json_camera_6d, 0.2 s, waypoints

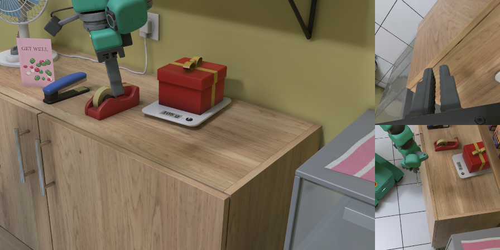R -134 -73 867, 14 86 49, -27 -44 85, 8. Camera 1296, 3 -91 -42
{"arm": {"position": [-0.134, -0.073, 0.867], "rotation": [-0.951, 0.255, -0.173, -0.274, -0.443, 0.854], "gripper": 0.008}}

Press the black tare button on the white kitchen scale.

{"arm": {"position": [-0.115, -0.085, 0.918], "rotation": [-0.916, 0.358, -0.178, -0.335, -0.442, 0.832], "gripper": 0.000}}
